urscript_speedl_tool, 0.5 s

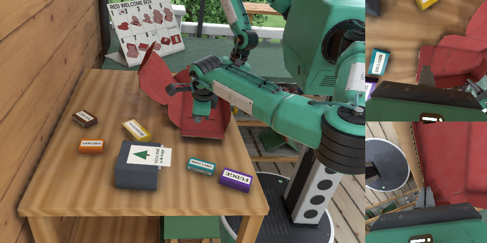R 222 544 1088, -21 98 0, -98 -21 5, 3. L 90 504 782, 1 93 37, 4 -37 93, 0. Base. Camera 605, 5 55 83, 100 -8 0

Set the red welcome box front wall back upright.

speedl(in_tool([-0.003, 0.002, 0.002, 0.00, 0.00, -0.01]), a=5) # right
rq_move(255) # right
speedl(in_tool([0.000, 0.000, 0.001, 0.00, 0.00, 0.00]), a=5) # left
rq_move(255) # left
set_base([0.000, 0.000, 0.000])
